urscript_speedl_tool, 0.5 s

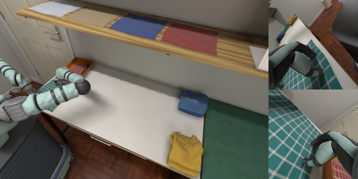R -558 828 772, -1 100 2, -87 -1 49, 43, tips 13 12 104, 17 67 105, 4 67 105. L -637 827 595, 4 100 -2, -92 4 38, 42, tips 13 -12 104, 18 -67 106, 3 -67 106. Base. Camera 1641, 4 74 67, 100 -5 0

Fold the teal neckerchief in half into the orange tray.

speedl(in_tool([0.002, -0.001, 0.004, 0.00, 0.00, 0.00]), a=5) # right
rq_move(120) # right
set_thumb([0.000, 0.000, 0.000]) # right
set_index([0.000, 0.000, 0.000]) # right
set_middle([0.000, 0.000, 0.000]) # right
speedl(in_tool([0.000, 0.000, 0.004, 0.00, 0.00, 0.00]), a=5) # left
rq_move(122) # left
set_thumb([0.000, 0.000, 0.000]) # left
set_index([0.000, 0.000, 0.000]) # left
set_middle([0.000, 0.000, 0.000]) # left
set_base([0.000, 0.000, 0.000])
